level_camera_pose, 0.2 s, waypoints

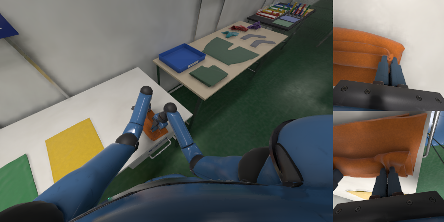R -88 723 356, -49 86 -13, 57 20 -80, 7. L -176 722 468, -25 96 -11, -61 -7 79, 9. Base. Head -12 55. Camera 1596, 0 82 57, 100 0 0
R478681339451586487557520420007 L456681367475596489439493579009 B500500500 E500500

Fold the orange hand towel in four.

R481684342448584481557517419005 L460684370469594483439494579005
